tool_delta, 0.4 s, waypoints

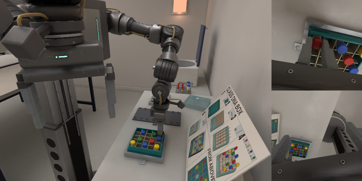R -107 150 248, 1 100 0, -98 0 -22, 110. L 101 468 621, 0 100 0, -27 0 -96, 19. Base. Camera 1391, -1 39 92, 100 3 0

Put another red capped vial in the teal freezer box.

R501499500500500500500 L500500502500500500515 B501500500
